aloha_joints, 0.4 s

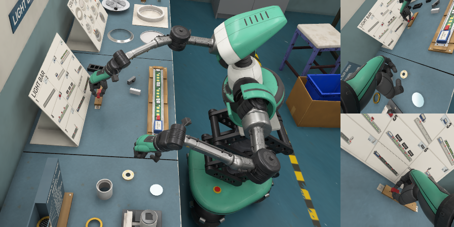R joints 119 2 -99 48 -106 64 -128, 755 25 828, -1 0 -100, 100 0 -1, 1, tips 15 34 124, 17 58 126, 7 44 65, -10 41 57, -22 41 52. L joints 129 89 -87 95 109 -79 -27, 523 443 920, -1 0 -100, -83 56 1, 11, tips 17 -29 106, 18 -65 108, 7 -44 74, -10 -40 66, -21 -39 59. Torso joints 91. Base. Camera 569 1169 1852, -10 -71 -69, -99 2 12
[2.254, 1.559, -1.523, 1.649, 1.900, -1.374, -0.469, 0.11, 0.017, -0.029, 0.106, 0.018, -0.065, 0.108, 0.007, -0.044, 0.074, -0.010, -0.040, 0.066, -0.021, -0.039, 0.059, 2.071, 0.037, -1.723, 0.838, -1.854, 1.125, -2.237, 0.01, 0.015, 0.034, 0.124, 0.017, 0.058, 0.126, 0.007, 0.044, 0.065, -0.010, 0.041, 0.057, -0.022, 0.041, 0.052, 0.091, 0.000, 0.000, 0.000]

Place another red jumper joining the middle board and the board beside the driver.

[2.254, 1.560, -1.523, 1.651, 1.899, -1.374, -0.467, 0.11, 0.017, -0.029, 0.106, 0.017, -0.065, 0.107, 0.007, -0.044, 0.074, -0.010, -0.040, 0.066, -0.021, -0.039, 0.060, 2.145, 0.174, -1.729, 1.149, -1.878, 1.204, -2.076, 0.00, 0.018, 0.048, 0.120, 0.019, 0.043, 0.120, 0.007, 0.045, 0.063, -0.010, 0.041, 0.057, -0.021, 0.041, 0.051, 0.091, 0.000, 0.000, 0.000]
